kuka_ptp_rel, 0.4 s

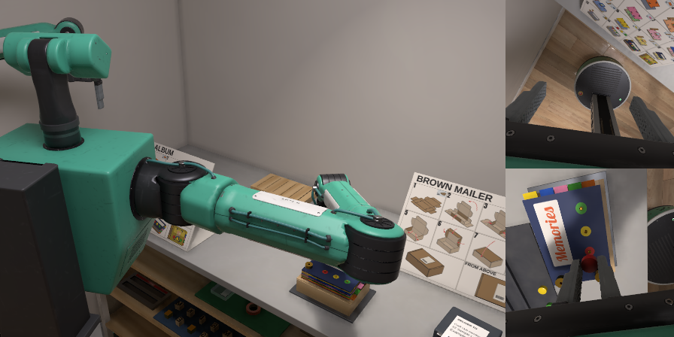R joints 88 110 -102 125 -98 78 132, 308 -552 139, 0 -1 -100, -90 43 0, 21. L joints 134 48 -103 113 -55 97 -116, 454 211 471, 0 0 -100, 0 -100 0, 110. Torso joints 667. Base. Camera -703 -574 893, 87 20 -44, 22 -98 0

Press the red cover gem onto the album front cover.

R: PTP_REL {A1 -0.85, A2 -0.71, A3 -1.28, A4 -0.54, A5 -0.92, A6 -1.91, A7 0.39}
R: GRIP(0.4)
L: PTP_REL {A1 -0.03, A2 -0.03, A3 -0.01, A4 -0.05, A5 -0.02, A6 -0.01, A7 -0.02}
